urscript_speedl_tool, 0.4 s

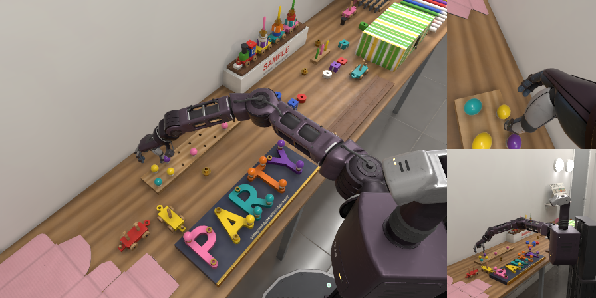R -245 908 661, -1 100 0, -100 -1 9, 51, tips 13 7 105, 20 71 105, 6 71 105, -8 34 56, -18 32 50. Base. Camera 994, 0 79 61, 100 1 0

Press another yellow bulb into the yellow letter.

speedl(in_tool([-0.001, 0.000, 0.080, 0.00, 0.00, 0.00]), a=5)
rq_move(140)
set_thumb([0.000, 0.009, 0.000])
set_index([0.000, -0.011, 0.000])
set_middle([0.000, -0.012, 0.000])
set_ring([0.000, 0.000, 0.000])
set_little([0.000, 0.000, 0.000])
set_base([0.000, 0.000, 0.000])
